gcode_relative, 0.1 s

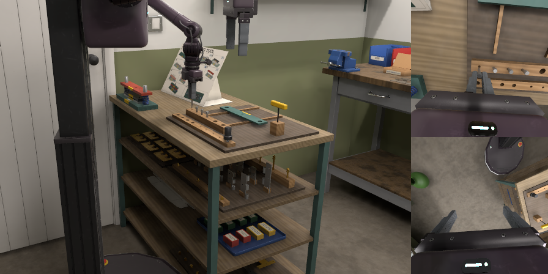R 336 -372 1235, 0 0 -100, 0 100 0, 110. L 343 421 925, 0 1 -100, 34 -94 -1, 11. Base. Camera 80 -1381 1361, 17 93 -33, 98 -17 1

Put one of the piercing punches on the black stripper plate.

T1 G91 G1 X0.3 Y-0.2 Z-0.1
T2 G91 G1 X-6.1 Y9.2 Z7.6 A0.0 B-0.1 C4.5 S0.0
